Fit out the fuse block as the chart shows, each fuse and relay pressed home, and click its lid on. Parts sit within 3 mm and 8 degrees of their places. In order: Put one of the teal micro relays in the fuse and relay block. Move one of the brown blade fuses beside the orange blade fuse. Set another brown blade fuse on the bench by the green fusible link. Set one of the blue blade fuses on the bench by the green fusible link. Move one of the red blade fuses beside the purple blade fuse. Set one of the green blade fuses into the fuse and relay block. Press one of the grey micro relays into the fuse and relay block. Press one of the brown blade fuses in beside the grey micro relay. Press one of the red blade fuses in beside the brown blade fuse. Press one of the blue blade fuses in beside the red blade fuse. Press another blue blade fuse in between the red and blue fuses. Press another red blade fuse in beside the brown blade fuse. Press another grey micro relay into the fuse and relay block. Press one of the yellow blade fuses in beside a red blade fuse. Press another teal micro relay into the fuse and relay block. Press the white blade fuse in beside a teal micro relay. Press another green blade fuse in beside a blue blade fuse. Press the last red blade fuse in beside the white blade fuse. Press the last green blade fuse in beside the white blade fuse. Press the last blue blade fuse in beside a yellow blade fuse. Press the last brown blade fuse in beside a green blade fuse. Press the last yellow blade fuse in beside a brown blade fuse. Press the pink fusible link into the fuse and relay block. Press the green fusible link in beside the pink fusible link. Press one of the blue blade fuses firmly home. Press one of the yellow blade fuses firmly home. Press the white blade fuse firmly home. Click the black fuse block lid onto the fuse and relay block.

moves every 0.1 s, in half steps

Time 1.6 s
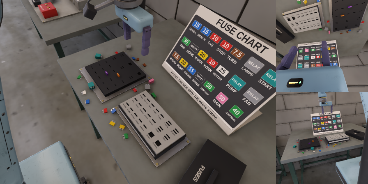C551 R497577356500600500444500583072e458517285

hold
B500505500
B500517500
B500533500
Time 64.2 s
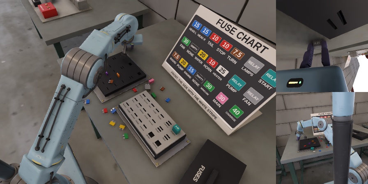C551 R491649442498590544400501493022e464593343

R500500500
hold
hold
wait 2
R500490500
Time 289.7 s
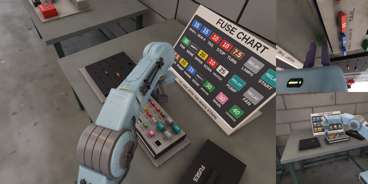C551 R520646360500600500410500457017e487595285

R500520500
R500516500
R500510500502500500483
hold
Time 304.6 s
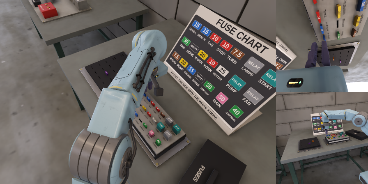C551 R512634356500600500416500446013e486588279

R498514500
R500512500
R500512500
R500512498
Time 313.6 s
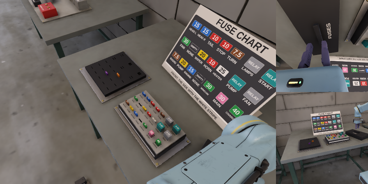C551 R553629280500600500426500568026e486563235

hold
R500518500
R502534500498500500500
R502534500
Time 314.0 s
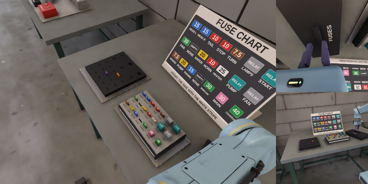C551 R553633280500600499426500568026e487563236

R500528500
R500526498
R500526500
R500520500
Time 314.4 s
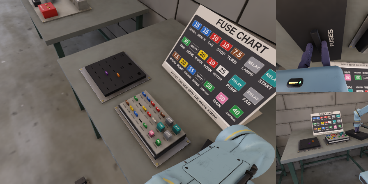C551 R553639280500600500426500568026e487564238

R500514500500500500488
R502506498
R504502498500500500481
R504500498
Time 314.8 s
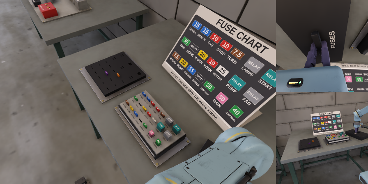C551 R554640279500600499426500568014e488564239

hold
hold
hold
R500478500
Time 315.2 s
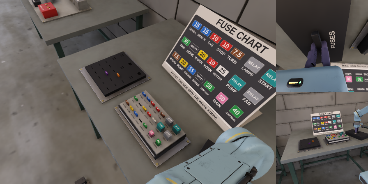C551 R554640279500600499426500568014e488564239

R498454502500498500500
R488426514500486500500
R474408533500472500500
R454414554500454500500
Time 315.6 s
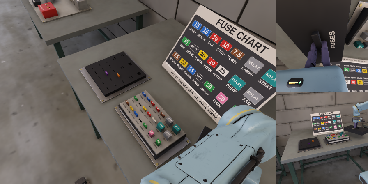C551 R550623284500600499417500555013e486563235

R439434574500440500500
R430456585500434500500
R426468590502432502500
R425480594500430502500
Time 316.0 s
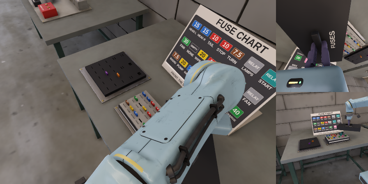C551 R534614303500600500400500507013e483563238

R427492594500432500500e490514548
R427502594500432500500e488516550
R430510589502434502500e492520551
R445522573502448502500
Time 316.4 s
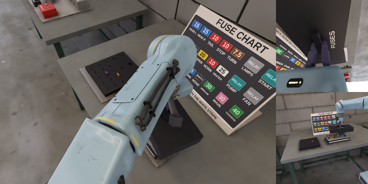C551 R519615323500600499409500458013e481567249

R459530556500462500500
R476526533500480500500
R490518513
R498508502502500500500
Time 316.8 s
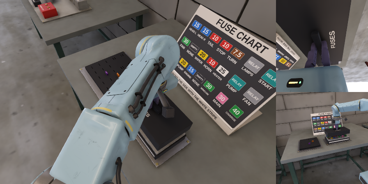C551 R514620329500600500416500446013e481570255

hold
hold
hold
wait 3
R500512498
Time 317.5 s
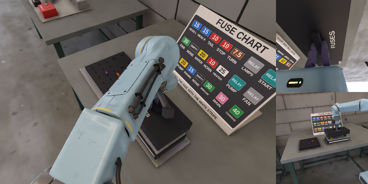C551 R514620329500600500416500446013e481570255

R498526498
R498532500500498498500
R498530500
R500522500500500500500
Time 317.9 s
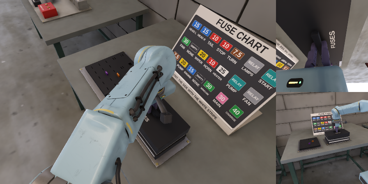C551 R514627329501600500416500446013e480569255

R500514500
R500514500
R498514498
R500516500
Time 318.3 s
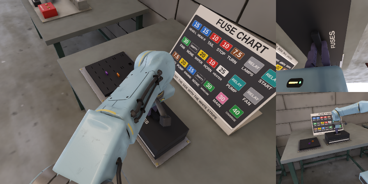C551 R514631329501600500416500446013e481570255

R500516500
R500514500
R500514500
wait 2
R500504500
R500496500
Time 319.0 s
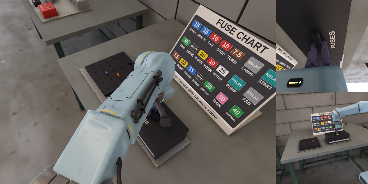C551 R514631329501600500416501446013e481570255

R500494500
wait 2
R498496498500500500510
R498498498500500500506
hold
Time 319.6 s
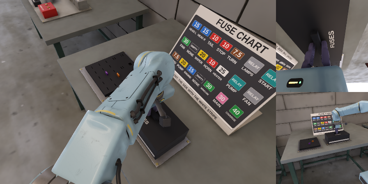C551 R514630329501600500416501446020e481569255

hold
hold
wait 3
R500490500500500500511
R498478498500500500526
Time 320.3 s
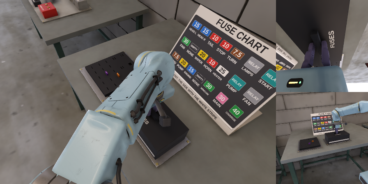C551 R514630329501600500416501446022e481569255

R500456498
R500436500500500500527
R500420500
R500416500
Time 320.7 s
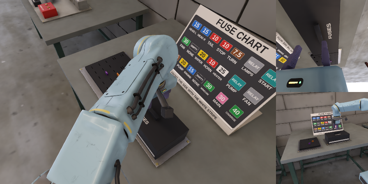C551 R513617329501600500416501445060e481569254

R500432500
R500456500
R500478500
hold
